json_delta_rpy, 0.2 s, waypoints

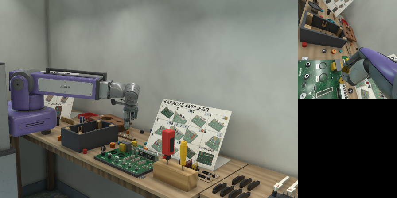R 409 -307 166, 1 1 -100, 64 77 1, 17, tips 15 30 122, 23 61 123, 6 63 123, -8 29 64, -17 31 57. Base. Camera -685 -1486 646, 71 67 -21, 69 -72 3

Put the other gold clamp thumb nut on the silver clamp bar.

{"arm": {"position": {"x": -14.4, "y": -65.8, "z": -0.5}, "rotation": {"roll": -0.4, "pitch": 0.3, "yaw": -15.0}, "grip": 0.03, "thumb": {"thumb_x": 1.0, "thumb_y": 13.9, "thumb_z": -4.3}, "index": {"index_x": -0.9, "index_y": -5.4, "index_z": -1.0}, "middle": {"middle_x": -0.2, "middle_y": -7.7, "middle_z": -2.9}, "ring": {"ring_x": -0.3, "ring_y": 0.3, "ring_z": -1.6}, "little": {"little_x": 0.6, "little_y": 0.0, "little_z": 0.8}}}
